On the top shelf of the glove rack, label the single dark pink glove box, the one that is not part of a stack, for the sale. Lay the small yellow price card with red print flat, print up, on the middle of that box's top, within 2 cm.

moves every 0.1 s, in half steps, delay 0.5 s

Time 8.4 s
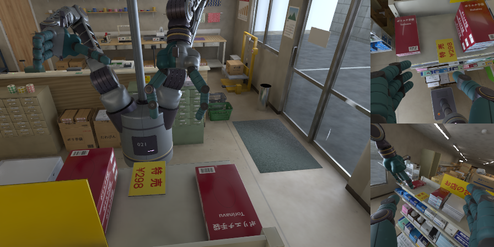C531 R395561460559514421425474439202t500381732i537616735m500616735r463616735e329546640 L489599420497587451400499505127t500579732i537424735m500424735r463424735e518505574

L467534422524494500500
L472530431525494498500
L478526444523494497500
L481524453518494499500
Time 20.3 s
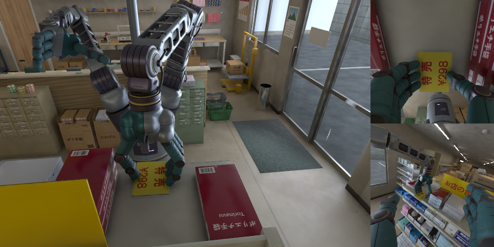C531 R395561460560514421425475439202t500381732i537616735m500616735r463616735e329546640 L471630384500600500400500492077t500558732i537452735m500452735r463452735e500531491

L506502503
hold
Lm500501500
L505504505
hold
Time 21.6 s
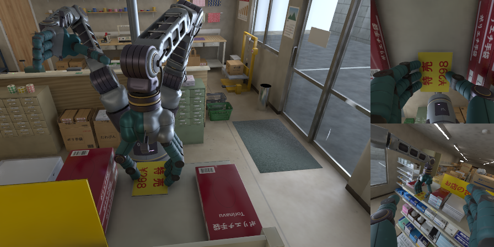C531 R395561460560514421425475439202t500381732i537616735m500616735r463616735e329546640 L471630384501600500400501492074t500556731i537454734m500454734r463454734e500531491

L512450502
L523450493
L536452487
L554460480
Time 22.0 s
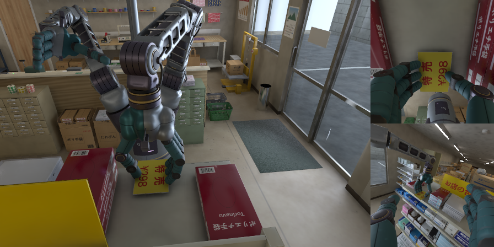C531 R395561459560514421425475439202t500381732i537616735m500616735r463616735e329546640 L472627384501600500400501492072t500554731i537454734m500454735r463454734e499531491

L565470473498498500500
L574482469
L580490468
L582496468
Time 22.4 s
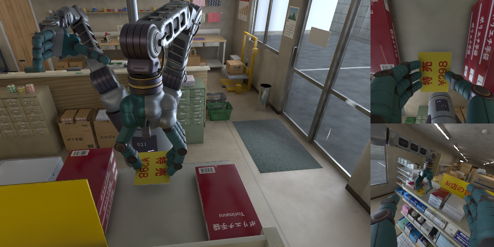C531 R395561460560514421425475439202t500381732i537616735m500616735r463616735e330546640 L475617383501600500400501492071t500554731i537454734m500454735r463454734e499530492

L584498466496498497500
L584500466
L584500466496498497500
L580506468
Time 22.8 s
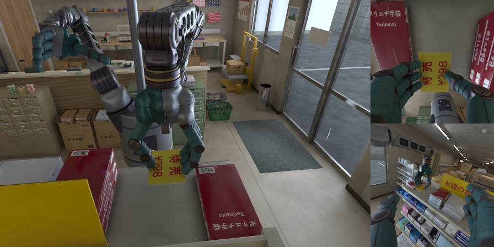C531 R395561460560514421425475439202t500381732i537616735m500616735r463616735e330546640 L489612376501600500400501492071t500554731i537454734m500454735r463454734e501536487

L580510466496498497500
L576514469496498497500
L569514470496498497500
L556516478
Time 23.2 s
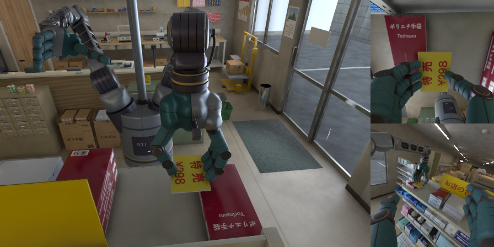C531 R395561460560514421425475439202t500381732i537616735m500616735r463616735e330546640 L505612368501600499400501491071t500553731i537454734m500455735r463454734e504545480

L543514484
L529512492
L516510498498500498500
hold
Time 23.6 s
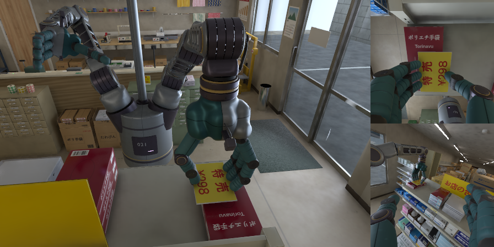C531 R395561460560514421425475439202t500381732i537616735m500616735r463616735e330546640 L520615361501600497401501490071t500553731i537455734m500455735r463454734e505558470

Le495512495
L499496508
hold
L501500506500500498500
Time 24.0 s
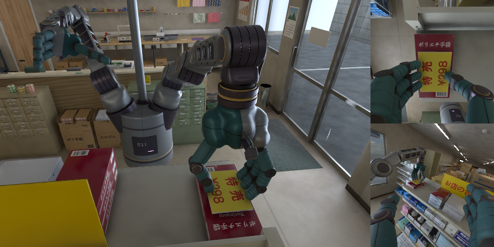C531 R395561459560514421425475439202t500381732i537616735m500616735r463616735e330546640 L527618358501600496401501490071t500553731i537455734m500455735r463454734e504572463

L501502506
L497504504e504494503
L496508501e506484511
L492508501e510476516
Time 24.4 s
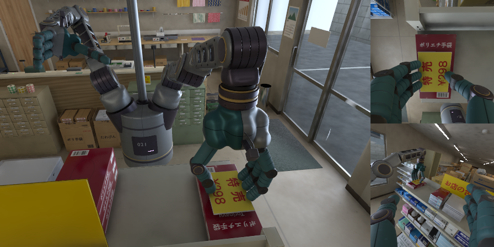C531 R395561460560514421425475439202t500381732i537616735m500616735r463616735e330546640 L527617358502600496401501490071t500553731i537455734m500455735r463454734e504573463

L493508503498498500500e510472516
L493506503e508480511
Le505490507
hold
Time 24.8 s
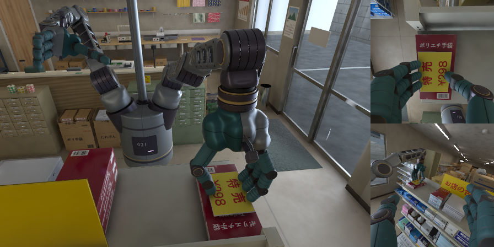C531 R395561460560514421425475439202t500381732i537616735m500616735r463616735e330546640 L526619357502600496401502490071t500553731i537455734m500455735r463454734e504571463

hold
L501498504
hold
hold
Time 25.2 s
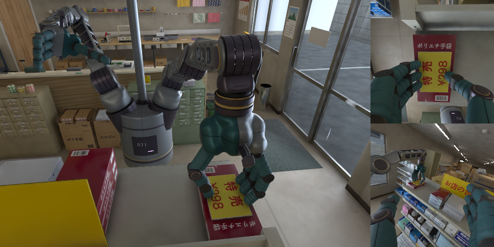C531 R395561460560514421425475439202t500381732i537616735m500616735r463616735e330546640 L525621357503600496401502489070t500553731i537455734m500455735r463454734e505567466

Lt500489498i500504499m500506499r500506499
Lt500483497i500506498m500509498r500508498
hold
Lr500509498e491506495
Lt500487497i500500501m500507498r500507498
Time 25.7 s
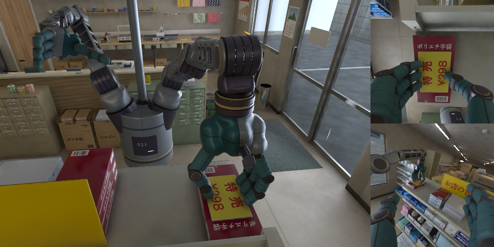C531 R395561460560514421425475439202t500381732i537616735m500616735r463616735e330546640 L525621357502600496401502489070t500553731i537457734m500454735r463454734e506566466

L499494506t500497499i500492501m500500499r500500499
L499492506t500507501i500484502m500492500r500492500
L501492506t500511501i500482501m500489500r500489500
L501486508t500512501m500489500r500489500
L499478508t500507500m500494500r500494500e486550476
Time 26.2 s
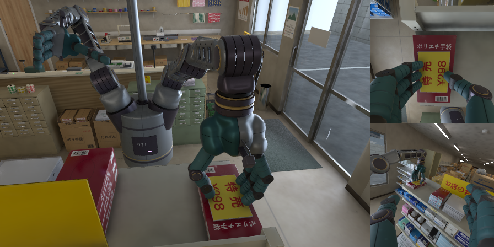C531 R395561460560514421425475439202t500381732i537616735m500616735r463616735e330546640 L526621357502600496401502489067t500550731i537462732m500454735r463454734e505566466

L499466508498502500500m500498500e488530486
L498464510496500499500e503464523
L500462516494500499500e514410553
L498456524490500498500e516390565
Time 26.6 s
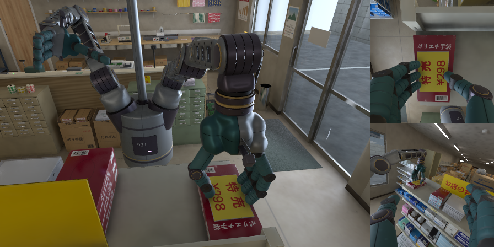C531 R395561460560514421425475439202t500381732i537616735m500616735r463616735e330546640 L525620357502600495401502489076t500553732i537449734m500448734r463449734e505567466

L498452524486500498500
L496452524482500497500
L497454522480500497500
L496450526476500496500
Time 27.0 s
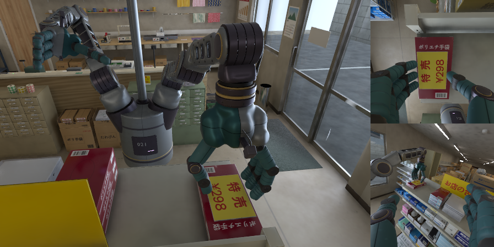C531 R395561459560514421425475439202t500381732i537616735m500616735r463616735e329546640 L525615356503600494401502490089t500560732i537443734m500443734r463443734e504568465

L495448532474500496500e498398607
L494444538471500494500e486398619
L491438543467500493500e484402629
L491432547463500492500e499414639
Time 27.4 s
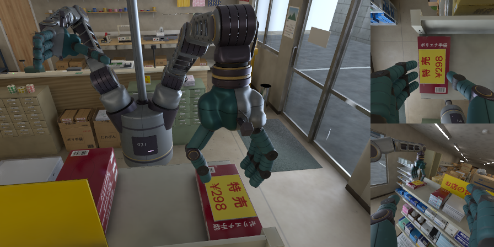C531 R395561460560514421425475439202t500381732i537616735m500616735r463616735e330546640 L525607360504599487401503489089t500560732i537443734m500443734r463443734e507546480

L492430549462500494500e511428641
L494432550463500492500e520446637
L495438548463500492500
L493448545463500492500
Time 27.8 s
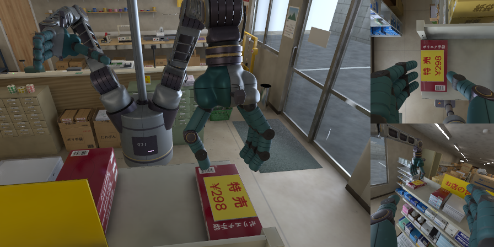C531 R395561459560514421425475438202t500381732i537616735m500616735r463616735e329546640 L524598364508595470401505489089t500560732i537443734m500443734r463443734e507525501

L494460542464500495500
L492468539468500495500
L493480533474500496500
L494488525483500495500
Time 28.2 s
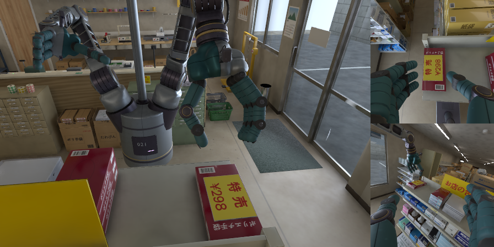C531 R395561460560514421425475438202t500381732i537616735m500616735r463616735e329545639 L522584373514581443401507487089t500560732i537443734m500443734r463443734e510508537

L496496516488500498500
L497498510494500499500
L501500506498500500500
hold
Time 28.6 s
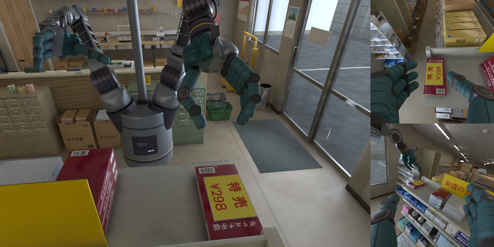C531 R395561460560514421425475438202t500381732i537616735m500616735r463616735e329545639 L521577379517566427401508485089t500560732i537443734m500443734r463443734e515505553

hold
hold
hold
L499496504
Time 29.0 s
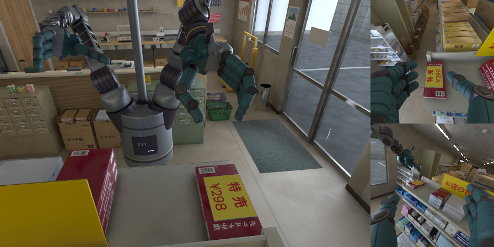C531 R395561460560514421425475439202t500381732i537616735m500616735r463616735e329545639 L520575382518557420402509484089t500560732i537443734m500443734r463443734e518505561

L498496502
hold
hold
hold
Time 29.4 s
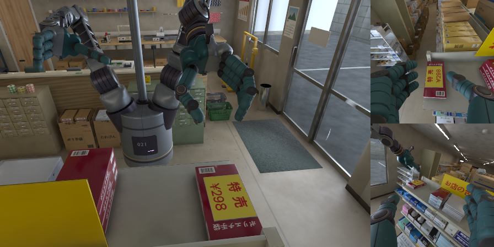C531 R395561460560514421425475439202t500381732i537616735m500616735r463616735e329545640 L520575383518558420402509484089t500560732i537443734m500443734r463443734e518505561

hold
hold
hold
hold
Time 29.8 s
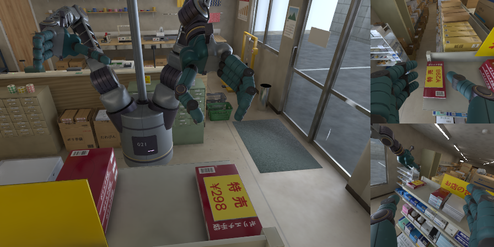C531 R395561460560514421425475439202t500381732i537616735m500616735r463616735e329545640 L520575382518558420402509484089t500560732i537443734m500443734r463443734e518505561

hold
hold
hold
hold
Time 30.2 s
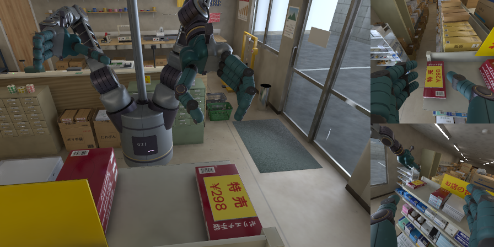C531 R395561460560514421425475439202t500381732i537616735m500616735r463616735e329545640 L520575382518558420402509484089t500560732i537443734m500443734r463443734e518505561

hold
hold
hold
hold
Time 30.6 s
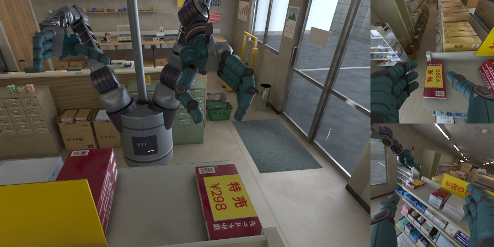C531 R395561460560514421425475439202t500381732i537616735m500616735r463616735e329545640 L520575382518558420402509484089t500560732i537443734m500443734r463443734e518505561

done
